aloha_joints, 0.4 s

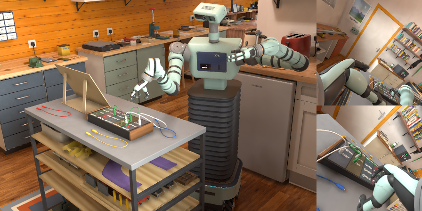R joints 63 -1 22 90 15 -140 74, 592 -278 127, -10 -3 -100, 72 -69 -5, 33, tips 13 8 92, 12 70 92, 5 36 63. L joints 56 80 -16 109 128 -47 84, 515 186 380, -3 -98 -18, -99 1 13, 81, tips 13 10 103, 18 -89 104, 3 -89 105. Torso joints 190. Base. Camera 2167 454 748, -87 -35 -35, -36 93 -4
[0.980, 1.400, -0.287, 1.895, 2.231, -0.823, 1.473, 1.00, 0.013, 0.010, 0.103, 0.018, -0.089, 0.104, 0.003, -0.089, 0.105, 1.102, -0.010, 0.380, 1.575, 0.254, -2.450, 1.287, 0.41, 0.013, 0.008, 0.092, 0.012, 0.070, 0.092, 0.005, 0.036, 0.063, 0.190, 0.000, 0.000, 0.000]

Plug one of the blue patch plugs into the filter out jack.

[0.980, 1.400, -0.287, 1.895, 2.232, -0.823, 1.473, 1.00, 0.013, 0.010, 0.103, 0.018, -0.089, 0.104, 0.003, -0.089, 0.105, 1.098, -0.012, 0.268, 1.435, 0.215, -2.493, 1.204, 0.41, 0.013, 0.008, 0.093, 0.013, 0.071, 0.093, 0.005, 0.036, 0.062, 0.190, 0.000, 0.000, 0.000]
